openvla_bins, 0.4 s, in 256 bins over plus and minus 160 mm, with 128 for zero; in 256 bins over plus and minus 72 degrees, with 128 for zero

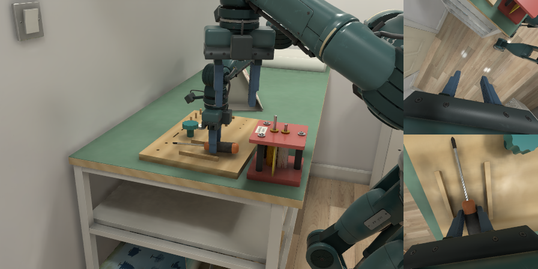R 38 34 1132, 0 92 39, 31 -37 88, 30. L 58 -62 676, -2 92 40, 100 0 5, 46. Base. Camera 1310, 1 -92 -39

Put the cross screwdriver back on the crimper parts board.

127 133 130 128 128 128 38 128 128 128 128 128 128 107 128 128 128
